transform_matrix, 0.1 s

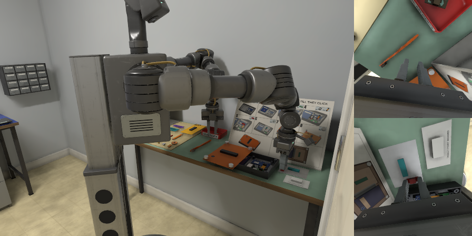R 611 -57 823, 0 0 -100, -70 -71 0, 25. L 385 231 882, 0 0 -100, 98 -20 0, 24. Base. Camera 83 -805 1299, 11 95 -30, 99 -13 -4
right matrix: 0.710 -0.704 -0.002 0.611 -0.704 -0.710 -0.002 -0.057 0.000 0.003 -1.000 0.823; gripper: 0.025
left matrix: 0.203 0.979 0.001 0.385 0.979 -0.203 0.001 0.231 0.001 0.001 -1.000 0.882; gripper: 0.024
base: 0.000 0.000 0.000

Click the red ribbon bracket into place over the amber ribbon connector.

right matrix: 0.710 -0.704 0.000 0.612 -0.704 -0.710 -0.002 -0.056 0.001 0.001 -1.000 0.817
left matrix: 0.203 0.979 0.001 0.385 0.979 -0.203 0.000 0.230 0.001 0.001 -1.000 0.882
